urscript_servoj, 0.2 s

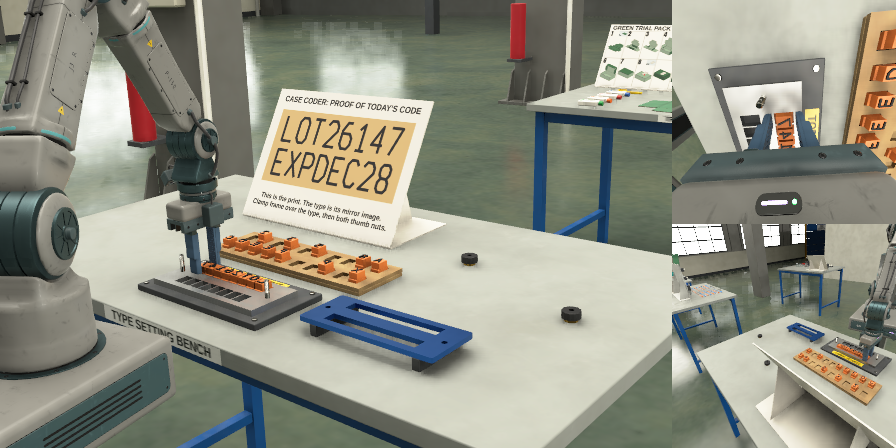R joints -21 30 -13 120 12 31 100, 486 70 38, 0 -1 -100, 98 -20 0, 33. Torso joints 540. Base. Camera -609 -857 535, 82 49 -29, 50 -86 -5
servoj([-0.3582, 0.5247, -0.2299, 2.0917, 0.2110, 0.5434, 1.7471])
rq_move(179)
set_torso([0.540])
set_base([0.000, 0.000, 0.0000])

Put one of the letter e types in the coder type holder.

servoj([-0.3635, 0.5023, -0.2407, 2.0827, 0.2018, 0.5747, 1.7517])
